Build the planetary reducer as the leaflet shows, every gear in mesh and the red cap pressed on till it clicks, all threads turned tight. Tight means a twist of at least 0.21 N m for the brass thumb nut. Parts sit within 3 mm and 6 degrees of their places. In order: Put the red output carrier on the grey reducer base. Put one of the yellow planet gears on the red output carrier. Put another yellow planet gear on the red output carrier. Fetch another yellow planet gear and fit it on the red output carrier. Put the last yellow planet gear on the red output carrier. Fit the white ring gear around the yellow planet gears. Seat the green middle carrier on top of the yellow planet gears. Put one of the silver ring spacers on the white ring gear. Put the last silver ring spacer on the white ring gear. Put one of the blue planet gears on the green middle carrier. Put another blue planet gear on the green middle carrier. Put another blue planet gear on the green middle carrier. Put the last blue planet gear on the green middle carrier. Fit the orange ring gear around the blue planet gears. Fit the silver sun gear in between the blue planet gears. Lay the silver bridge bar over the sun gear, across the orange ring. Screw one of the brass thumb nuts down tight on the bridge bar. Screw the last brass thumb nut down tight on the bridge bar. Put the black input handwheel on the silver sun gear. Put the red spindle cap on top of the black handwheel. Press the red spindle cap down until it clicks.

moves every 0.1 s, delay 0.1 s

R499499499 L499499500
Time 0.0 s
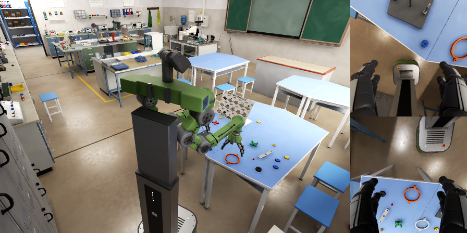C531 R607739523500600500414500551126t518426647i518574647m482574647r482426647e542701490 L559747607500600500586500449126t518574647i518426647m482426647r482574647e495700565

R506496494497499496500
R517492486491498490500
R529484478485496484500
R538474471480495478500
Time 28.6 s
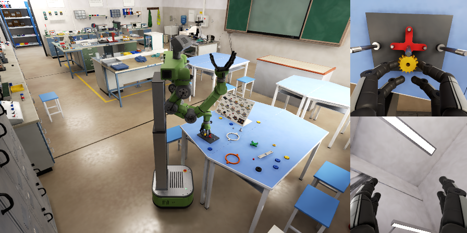C531 R577577565492401491401509491126t518426647i518574647m482574647r482426647e531697574 L577796645501600501564500423037t518525647i518472646m482485644r482514644e508722678

L499506500
L499506500
L500504500
hold
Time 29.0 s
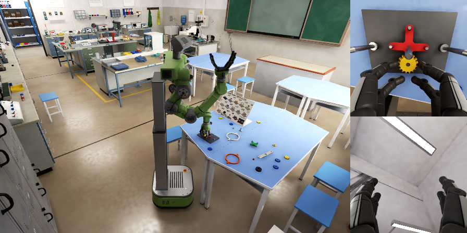C531 R577577565492401491401509491126t518426647i518574647m482574647r482426647e531697574 L577799645501600501564500423037t518525647i518472646m482485644r482514644e508723677

hold
Lt500494498i500509498
Lt500498499i500503499
Lt500501500i500499500r500501500
Lt500501500i500499500m500498500r500502500
Lt500502500i500499500m500497500r500503500
Lt500503500i500498500m500496500r500503500
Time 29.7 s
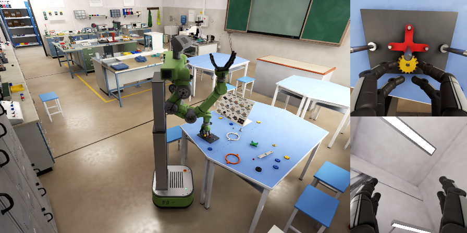C531 R577577565492401491401509491126t518426647i518574647m482574647r482426647e531697574 L577799645501600501564500423041t518526647i518469646m482484644r482515644e508723677

Lt500506500i500494500m500492501r500508501
Lt500507500i500493500m500487502r500514502
L499499500t500505500i500496500m500488502r500514502
Lt500502500i500499501m500491502r500510502
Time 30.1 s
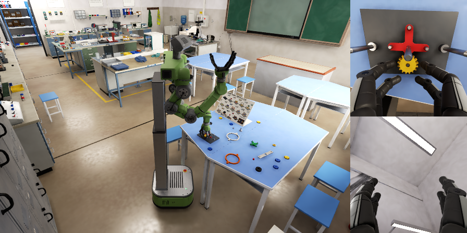C531 R577577565492401491401509491126t518426647i518574647m482574647r482426647e531697574 L577799645501600501564500423053t518533647i518464646m482474645r482525645e508723677

Li500502500r500506501
Li500503500
hold
Lm500499500
hold
L499499500
L499494500
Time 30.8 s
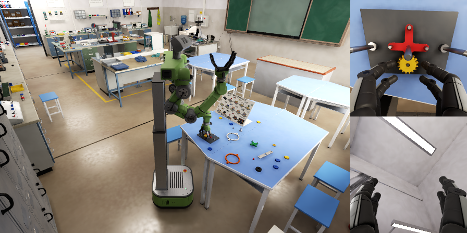C531 R577577565492401491401509491126t518426647i518574647m482574647r482426647e531697574 L577799645501600501564500423052t518534647i518466646m482467647r482533646e508723677

L499488500
L499481500
L499477500
L500475501
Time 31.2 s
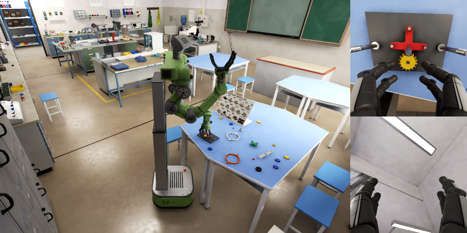C531 R577577565492401491401509491126t518426647i518574647m482574647r482426647e531697574 L577795645501600501564500423052t518534647i518466646m482467647r482533646e507722678

L500474500
L499474500
L500474501
L501474503500499501500
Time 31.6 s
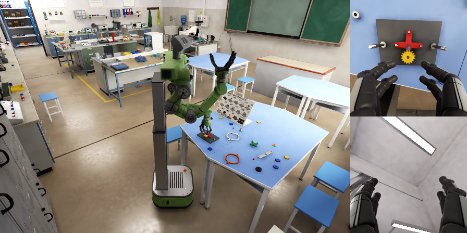C531 R577577565492401491401509491126t518426647i518574647m482574647r482426647e531697574 L577784645501600501564500423052t518534647i518466646m482467647r482533646e507721678

L504473508500498501500
L511476522500495501500
L519480535500492500500e508499493
L523485544500491500500e512500492
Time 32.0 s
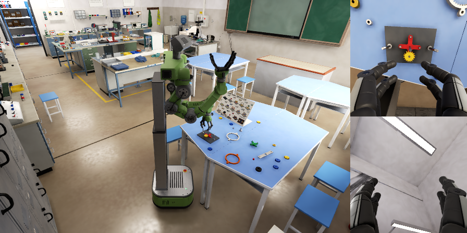C531 R577577565492401491401509491126t518426647i518574647m482574647r482426647e531697574 L580773650501600500566500425052t518534647i518466646m482467647r482533646e508719677

L525487547500490501500e518500493
L526488549500488501500
L526488548501487500500
L526488548501487500500
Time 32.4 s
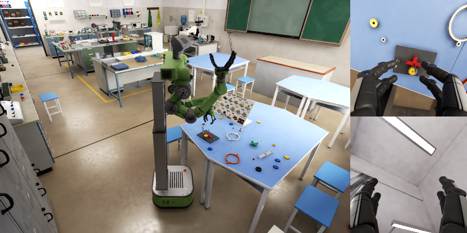C531 R577577565492401492401509491126t518426647i518574647m482574647r482426647e531697574 L590767669500600499577499436052t518534647i518466646m482467647r482533646e514719674

L526488548501487500500
L526488549501487500500
L526488548501487500500
L526488548501487500500
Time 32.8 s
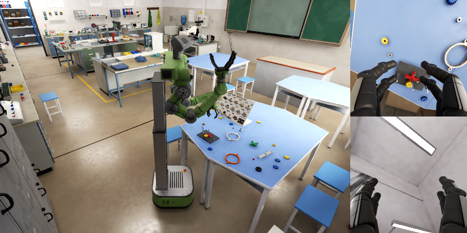C531 R577577565492401492401509491126t518426647i518574647m482574647r482426647e531697574 L601762689500600499588500452052t518534647i518466646m482467647r482533646e527716676

L526487548501487499500
L525487548501487499500
L525488548501487500500
L525488548501488500500
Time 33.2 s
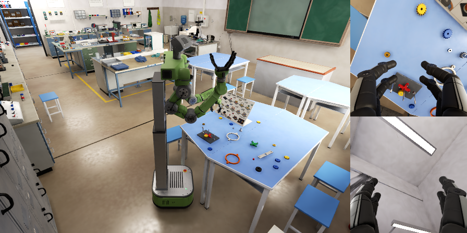C531 R577577565492401492401509491126t518426647i518574647m482574647r482426647e531697574 L612757709500600499595500469052t518534647i518466646m482467647r482533646e542712684

L526487548501489499500
L526487547501490499500
L525487545501492499500
L519490537501494499500
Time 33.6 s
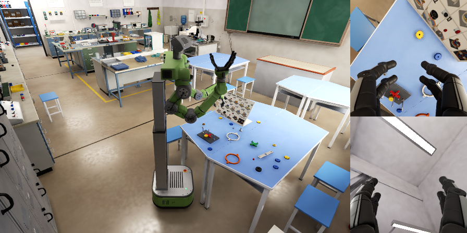C531 R577577565492401492401509491126t518426647i518574647m482574647r482426647e531697574 L623753729499600498599501486052t518534647i518466646m482467647r482533646e556705696

L513492525501496499500
L506496512
hold
L499499499
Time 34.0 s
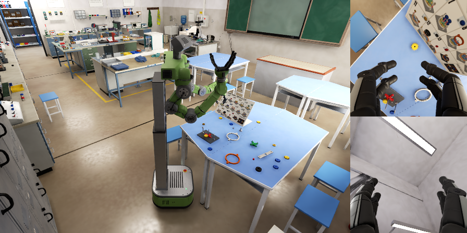C531 R577577566492401492401509491126t518426647i518574647m482574647r482426647e531697574 L630750741499600499600501492052t518534647i518466646m482467647r482533646e564698703

hold
hold
R499503499 L499502499
R499509499e501508500 L499508499e501509500
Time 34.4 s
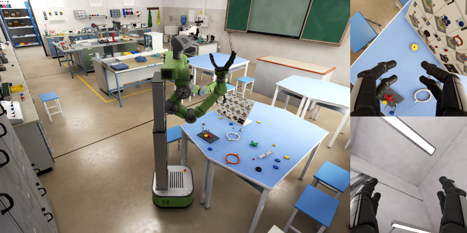C531 R577577565492401492401509491126t518426647i518574647m482574647r482426647e531697574 L630750741500600499600500492052t518534647i518466646m482467647r482533646e564698703

R498515499e502516500 L499515499e501517500
R499521499e502522500 L499520499e501522500
R499525499e500523500 L499523499e501523500
R499528499e498525500 L499527499e501524500
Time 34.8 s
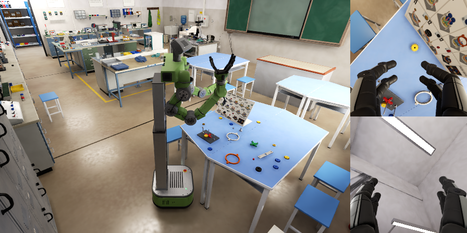C531 R577583566492401492401509491126t518426647i518574647m482574647r482426647e531703574 L630756741500600499600500492052t518534647i518466646m482467647r482533646e564704703

R498526499e499525500 L499526499e501524500
R498524499e500524500 L499524500e501524500
R498523499e501523500 L499522500e501523500
R498522499e501523500 L499521499e501522500
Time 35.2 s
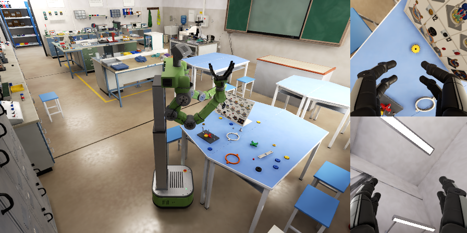C531 R577594566492401492401509491126t518426647i518574647m482574647r482426647e530713574 L630767741500600499600500492052t518534647i518466646m482467647r482533646e564715703

R498521499e502522500 L499520499e501522500
R498522498e501523500 L499521499e501522500
R499523498e501523500 L499522499e501522500
R499522499e501522500 L499522499e501522500
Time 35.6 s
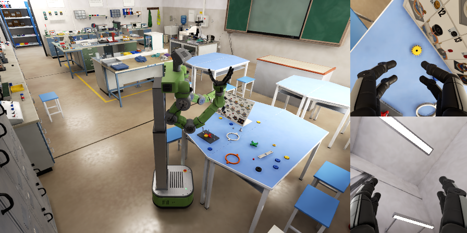C531 R577604566492401492401509491126t518426647i518574647m482574647r482426647e530723574 L630777741500600499600500492052t518534647i518466646m482467647r482533646e564724703

R498522499e501522500 L499521500e501522500
R498522499e501522500 L499521500e501522500
R498520499e502521500 L499519499e501521500
R498515499e504518500 L499515499e501520500
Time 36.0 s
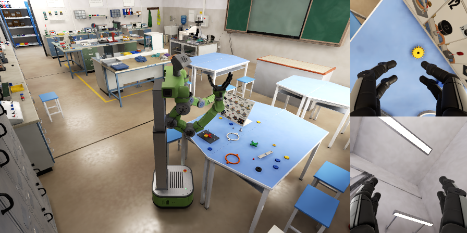C531 R577614565492401492401509491126t518426647i518574647m482574647r482426647e530732574 L630786741500600499600500492052t518534647i518466646m482467647r482533646e564734703

R498509499e504512500 L499508499e501513500
hold
hold
hold
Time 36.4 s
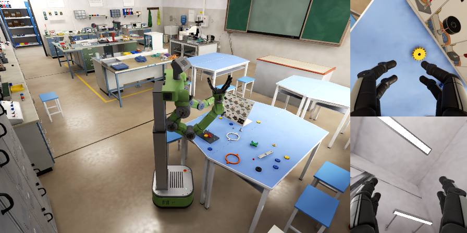C531 R577618566491401492401509491126t518426647i518574647m482574647r482426647e531738574 L630791741500600499600500492052t518534647i518466646m482467647r482533646e564739703

hold
hold
L508503500501502500500t500501500i500499500m500499500r500501500
L516506500501503500500
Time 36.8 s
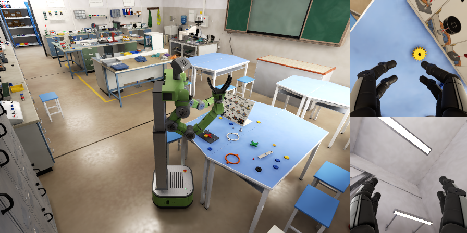C531 R577618566492401492401509491126t518426647i518574647m482574647r482426647e531738574 L630791741500600500600500491052t518534647i518466646m482467647r482533646e564739703

L519506500500504500500
L516505499500503500500m500499500
L509502499501502499500
L502500499
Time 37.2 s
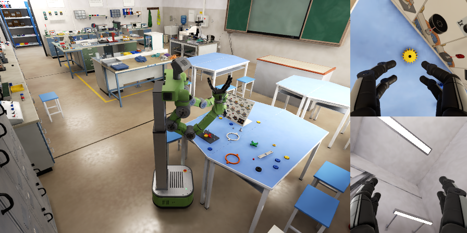C531 R577618566492401492401509491126t518426647i518574647m482574647r482426647e531738574 L638794741499600500599501487053t518534647i518465646m482466647r482534646e570735704

hold
hold
L498506501500504500500
L497513502499508500500
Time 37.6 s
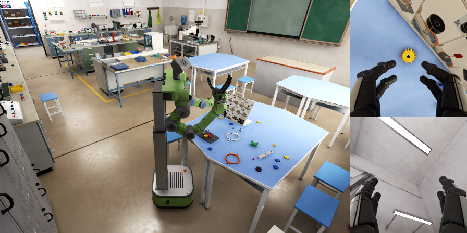C531 R577618566492401492401509491126t518426647i518574647m482574647r482426647e531738574 L638794742500600501599500486053t518534647i518465646m482466647r482534646e570735704

L497517502499510500500
R499500499 L497515502500509499500
L498512501500506499500
L498508500
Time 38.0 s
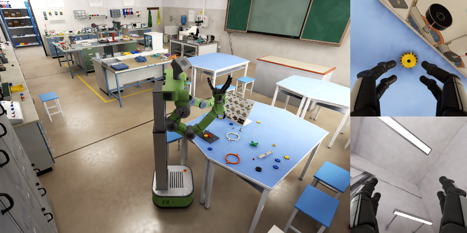C531 R577618566492401492401509491126t518426647i518574647m482574647r482426647e531738574 L637801743500600499596500473053t518534647i518465646m482466647r482534646e570736705

L499507499
L498508499
L499505499
L499503499
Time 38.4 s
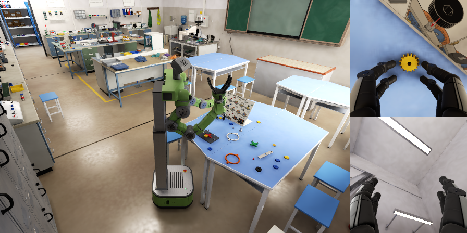C531 R577618566492401492401509491126t518426647i518574647m482574647r482426647e531738574 L637804743500600499596500472053t518534647i518465646m482466647r482534646e569737705

hold
L499500499
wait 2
Lt500494500i500505500m500506500r500495500
Lt500489500i500511500m500511500r500489500
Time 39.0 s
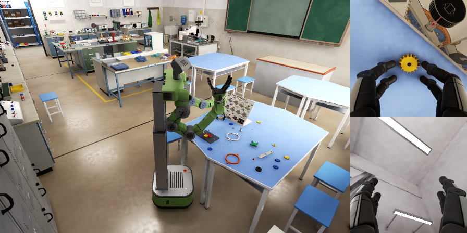C531 R577618565492401492401509491126t518426647i518574647m482574647r482426647e531738574 L637805743500600500596500472053t518534647i518465646m482466647r482534646e569737705

Lt500488500i500512500m500512500r500489500
Lt500494500i500510500m500505500r500496500
Lt500500499i500499500m500505500r500496500
Lt500495498i500506498m500503499r500497499
Lt500491497i500511497m500508497r500492497
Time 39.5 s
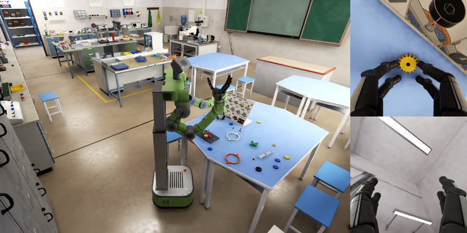C531 R577618565492401492401509491126t518426647i518574647m482574647r482426647e531738574 L637805743500600500596500472040t518527647i518471647m482476647r482524646e569737705

Lt500490498m500508498r500492498
Lt500492498i500512498m500506498
hold
Lr500499500
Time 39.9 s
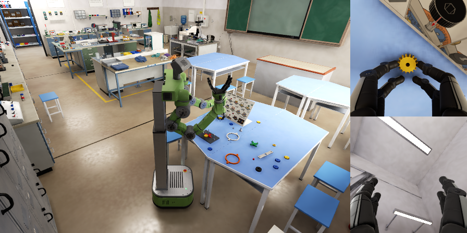C531 R577618565492401492401509491126t518426647i518574647m482574647r482426647e531738574 L637805743500600500596500472038t518525647i518471646m482484644r482516644e569737705

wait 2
L499495499
L499488499
L499480498500499500500
L496475493500497500500
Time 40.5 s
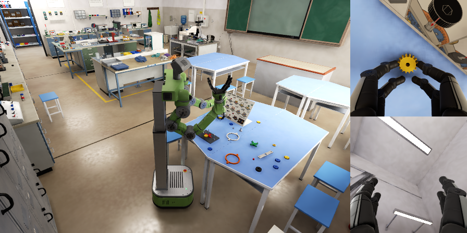C531 R577618566492401492401509491126t518426647i518574647m482574647r482426647e531738574 L637803743500600500596500472038t518525647i518471647m482485644r482515644e569737705

L491474479500495500500
L485478464500493500500
L482483455500490501500
L481486451500489501500
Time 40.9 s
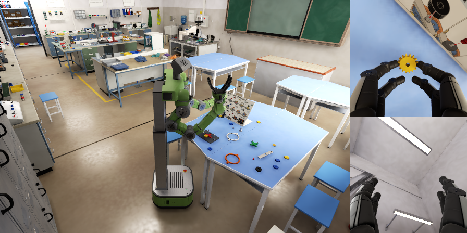C531 R577618566492401492401509491126t518426647i518574647m482574647r482426647e531738574 L634793735501600500598499478038t518525647i518471647m482485644r482515644e565740700

L481487450500488501500
L480487450499487501500
L480487451499486501500
L481488451499485501500
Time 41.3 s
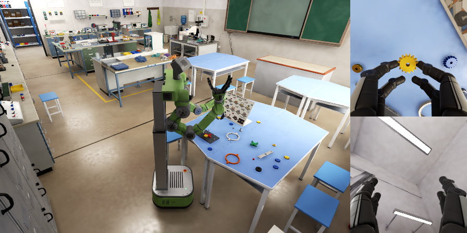C531 R577618565491401491401509491126t518426647i518574647m482574647r482426647e531738574 L626788714501600501600499496038t518525647i518471647m482485644r482515644e555746689

L481488450499485501500
L480487450499485501500
L480487451499485501500
L480488451499485501500
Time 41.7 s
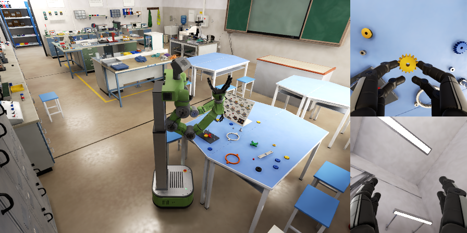C531 R577618565491401491401509491126t518426647i518574647m482574647r482426647e531738574 L618782694501600501599499517038t518525647i518471647m482485644r482515644e546748680

L480488451499485502500
L480488451499485502500
L479487451500486501500
L479487452500486501500
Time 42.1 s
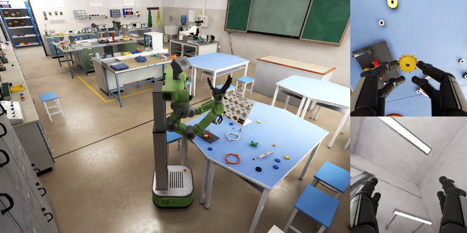C531 R577618565491401491401509491126t518426647i518574647m482574647r482426647e531738574 L610777673500600500592499538037t518525647i518471647m482485644r482515644e538743674

L479488452499487502500
L478491453499488502500
Re500501500 L478502458500489501500e487492495
L480515466500490501500e487502497
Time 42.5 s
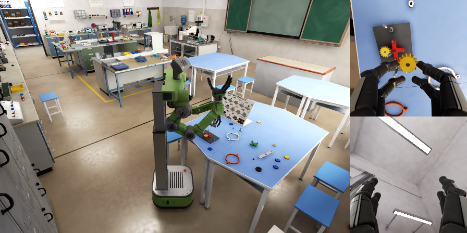C531 R577618565492401491401509491126t518426647i518574647m482574647r482426647e531738574 L601772653499600501584500555037t518525647i518471647m482485644r482515644e532737670

L486526480499493501500e489510500
Re499499500 L494531493e495509501
L499532499
L499531500
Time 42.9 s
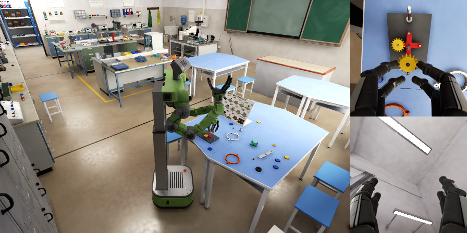C531 R577618565491401491401509491126t518426647i518574647m482574647r482426647e532738574 L596782644498600501578501563037t518525647i518471647m482485644r482515644e527739670

L498526501
L499518500
L499509500
Re500499500 Le500508500
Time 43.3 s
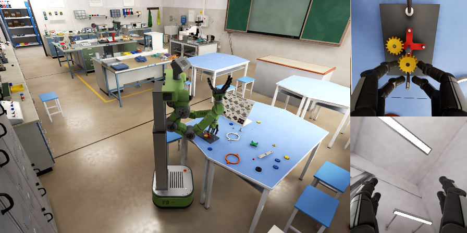C531 R577618565492401491401509491126t518426647i518574647m482574647r482426647e531738574 L596793644498600500578501563037t518525647i518471647m482485644r482515644e526745670

hold
hold
L501502501500499500500
L501505501
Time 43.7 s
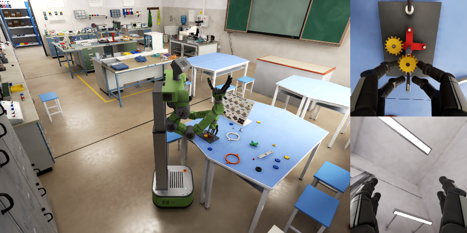C531 R577618565492401491401509491126t518426647i518574647m482574647r482426647e531737574 L596793644498600500578501563037t518525647i518471647m482485644r482515644e526747670

L500506501
L499506501
L499506500
L500506500
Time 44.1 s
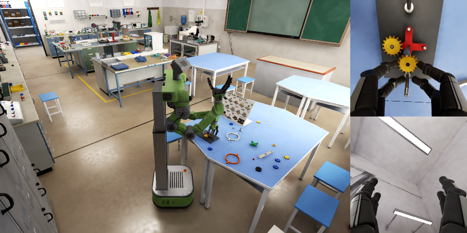C531 R577618565492401491401509491126t518426647i518574647m482574647r482426647e531737574 L596796644498600500577501563037t518525647i518471647m482485644r482515644e526748670

L500506501
L499506501
hold
L499501500
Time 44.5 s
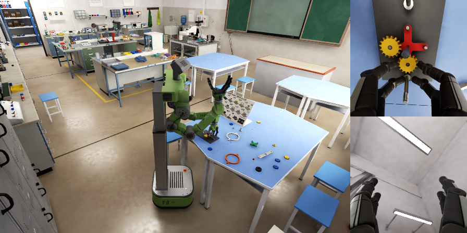C531 R577618565492401491401509491126t518426647i518574647m482574647r482426647e531737574 L596799644498600500577501564038t518525647i518471647m482485644r482515644e526749670

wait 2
Lt500497499i500506499
Lt500499500i500501500
Lt500501500i500499500m500499500r500501500
Lt500501500i500498500m500498500r500502500
Lt500502500i500498500m500497500r500503500
Lt500503500i500497500m500496500r500504500
Lt500508500i500493500m500487502r500514502
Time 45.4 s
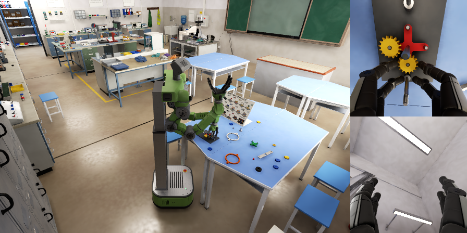C531 R577618565492401491401509491126t518426647i518574647m482574647r482426647e531737574 L596799644498600500577501563043t518527647i518469647m482483644r482517644e526749670

Lt500506500i500495500m500486502r500514502
Li500498500m500488502r500512502
Li500502500
Lm500496501
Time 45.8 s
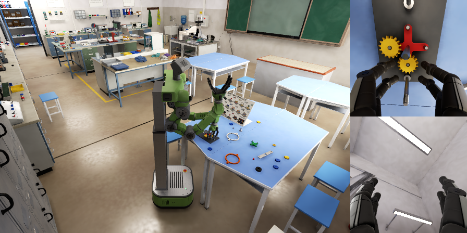C531 R577618565492401491401509491126t518426647i518574647m482574647r482426647e531737574 L596799644498600500577501563054t518533647i518464647m482470646r482531646e526749670

Lr500502500
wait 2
L499494500
L499488500
L499481500
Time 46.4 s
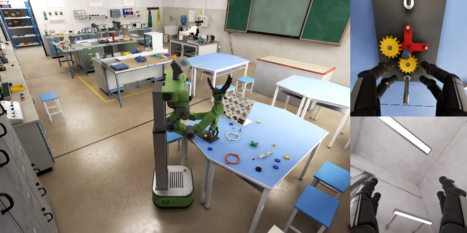C531 R577618565492401491401509491126t518426647i518574647m482574647r482426647e531737574 L596798644498600500577501563052t518534647i518466647m482467647r482533646e526749670

L500477500
L500475500
L499475500
L499475500
